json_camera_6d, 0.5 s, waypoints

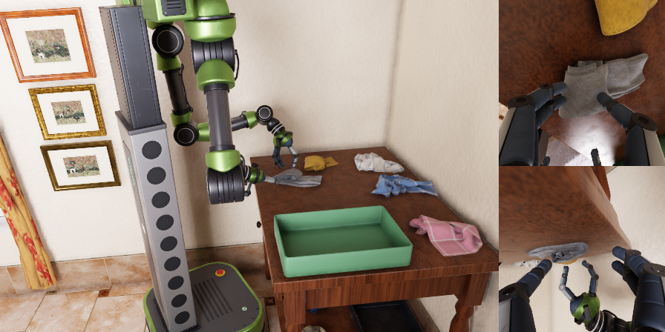R 63 55 1529, 43 17 89, -87 -17 46, 89, tips 0 -54 146, 12 52 147, -12 53 147. L 165 -7 1639, 20 93 32, 78 5 -62, 44, tips 0 31 145, 12 -30 147, -12 -30 147. Base. Camera 1542, -5 -90 -43
{"right": {"position": [0.063, 0.055, 1.529], "rotation": [-0.232, 0.970, -0.075, -0.873, -0.174, 0.456], "gripper": 0.089, "thumb": [0.000, -0.054, 0.146], "index": [0.012, 0.052, 0.147], "middle": [-0.012, 0.053, 0.147]}, "left": {"position": [0.165, -0.007, 1.639], "rotation": [0.591, -0.375, 0.715, 0.783, 0.052, -0.620], "gripper": 0.044, "thumb": [0.000, 0.031, 0.145], "index": [0.012, -0.030, 0.147], "middle": [-0.012, -0.030, 0.147]}, "base": [0.000, 0.000, 0.000]}

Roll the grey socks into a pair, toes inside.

{"right": {"position": [0.064, 0.055, 1.529], "rotation": [-0.232, 0.970, -0.075, -0.873, -0.173, 0.457], "gripper": 0.089, "thumb": [0.000, -0.054, 0.146], "index": [0.012, 0.053, 0.147], "middle": [-0.012, 0.053, 0.147]}, "left": {"position": [0.152, -0.006, 1.650], "rotation": [0.590, -0.381, 0.712, 0.756, -0.048, -0.652], "gripper": 0.046, "thumb": [0.000, 0.032, 0.145], "index": [0.012, -0.031, 0.147], "middle": [-0.012, -0.030, 0.147]}, "base": [-0.001, -0.001, 0.000]}
